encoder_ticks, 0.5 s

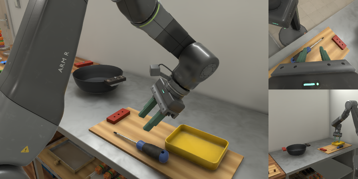R joints -46 39 83 26 84 17, 316 321 963, -59 3 -81, -26 94 22, 45. Torso joints 458. Base. Camera 295 -232 1312, -2 91 -41, 100 3 1
1527,2493,2997,2349,3003,2247,45,458,0,0,2048

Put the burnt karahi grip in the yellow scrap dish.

1315,2515,2935,2125,3011,2040,51,458,0,0,2048
